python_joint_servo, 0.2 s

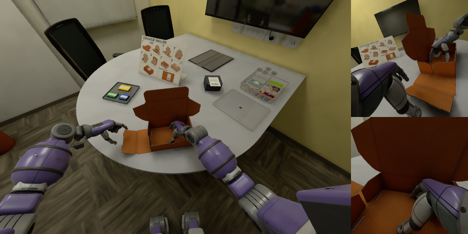R joints 27 13 -28 91 19 -45 38, 478 -17 766, 2 51 -86, 100 -4 1, 51, tips 17 2 125, 15 91 126, 6 43 74, -10 40 66. L joints 30 36 -7 80 86 -62 -49, 471 250 816, -2 -38 -92, -76 60 -23, 50, tips 16 -2 124, 15 -92 125, 6 -44 75, -10 -40 66. Torso joints 478. Base. Head -6 52. Camera 135 -8 1362, 61 -6 -79, -11 -99 0
right.servo_j([0.470, 0.232, -0.487, 1.597, 0.338, -0.782, 0.667])
right.gripper.move(0.051)
right.move_thumb(0.017, 0.002, 0.125)
right.move_index(0.015, 0.091, 0.126)
right.move_middle(0.006, 0.043, 0.074)
right.move_ring(-0.010, 0.040, 0.066)
left.servo_j([0.517, 0.637, -0.116, 1.389, 1.507, -1.091, -0.855])
left.gripper.move(0.050)
left.move_thumb(0.016, -0.002, 0.124)
left.move_index(0.015, -0.092, 0.125)
left.move_middle(0.006, -0.044, 0.075)
left.move_ring(-0.010, -0.040, 0.066)
torso.move(0.478)
base.move(0.000, 0.000, 0.000)
head.move(-0.105, 0.908)

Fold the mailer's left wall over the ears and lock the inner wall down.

right.servo_j([0.461, 0.227, -0.495, 1.570, 0.328, -0.756, 0.659])
right.gripper.move(0.047)
right.move_thumb(0.007, 0.003, 0.124)
right.move_index(0.015, 0.087, 0.126)
right.move_ring(-0.010, 0.040, 0.067)
left.servo_j([0.466, 0.609, -0.047, 1.404, 1.493, -1.052, -0.740])
left.gripper.move(0.051)
left.move_middle(0.006, -0.044, 0.074)
head.move(-0.105, 0.906)
